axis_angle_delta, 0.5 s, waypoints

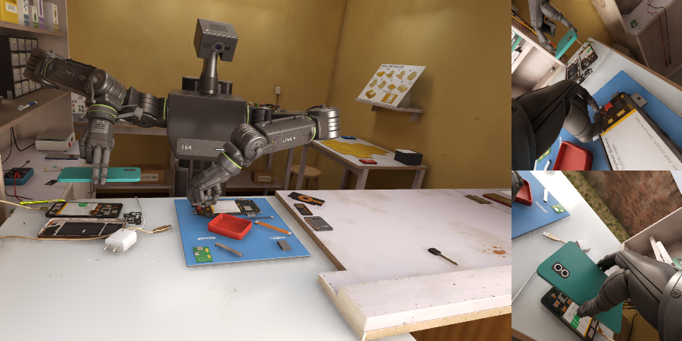R 518 -239 103, 2 -8 -100, 99 14 1, 72, tips 13 -3 105, 20 82 105, 5 82 105, -9 36 47, -19 35 43. L 510 -8 22, 0 0 -100, -15 99 0, 0, tips 14 -30 91, 15 -48 92, 5 -38 53, -9 -36 47, -18 -35 43. Base. Camera 1260 -37 375, -93 19 -31, 16 98 12

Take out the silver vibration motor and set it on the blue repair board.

right position: 0.0 0.0 0.0; rotation: -0.93 -0.37 0.02 0.1; gripper: 5.7; thumb: 0.1 3.5 -0.2; index: -0.1 -1.8 0.1; middle: 0.0 -1.6 -0.1; ring: 0.0 0.0 0.0; little: 0.1 -0.1 0.0
left position: -0.4 -0.5 1.1; rotation: 0.01 0.02 1.00 4.9; thumb: 0.2 -1.0 -0.6; index: 0.2 0.9 -0.6; middle: 0.0 0.0 0.0; ring: 0.0 0.1 0.0; little: 0.0 0.0 0.0
base: 0.0 0.0 0.0
